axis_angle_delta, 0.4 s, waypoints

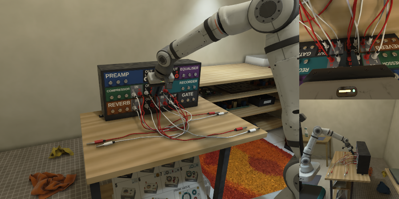R 666 214 130, 53 5 -84, -7 100 1, 11. Base. Camera -156 487 422, 90 -27 -35, -29 -96 -1

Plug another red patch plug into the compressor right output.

position: 0.4 -0.1 -0.1; rotation: -0.18 -0.52 -0.84 0.5; gripper: 0.0
base: 0.1 0.0 0.0
